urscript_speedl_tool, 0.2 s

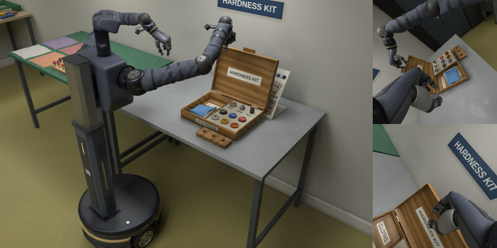R 224 731 1920, 11 99 8, 20 -10 98, 6, tips 15 32 124, 15 61 125, 6 43 75, -10 40 66, -22 39 59. L -133 759 1916, 15 98 10, -86 8 51, 12, tips 15 -28 124, 15 -66 125, 7 -43 74, -10 -40 66, -21 -39 60. Base. Camera 1123, -1 55 84, 100 1 0

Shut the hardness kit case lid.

speedl(in_tool([-0.067, 0.052, 0.000, 0.01, -0.30, 0.51]), a=5) # right
rq_move(239) # right
set_thumb([0.000, 0.000, 0.000]) # right
set_index([0.000, 0.000, 0.000]) # right
set_middle([0.000, 0.000, 0.000]) # right
set_ring([0.000, 0.000, 0.000]) # right
set_little([0.000, 0.000, 0.000]) # right
speedl(in_tool([-0.013, 0.064, 0.003, -0.02, 0.02, -0.06]), a=5) # left
rq_move(223) # left
set_thumb([0.000, 0.000, 0.000]) # left
set_index([0.000, 0.000, 0.000]) # left
set_middle([0.000, 0.000, 0.000]) # left
set_ring([0.000, 0.000, 0.000]) # left
set_little([0.000, 0.000, 0.000]) # left
set_base([0.000, 0.000, 0.00])
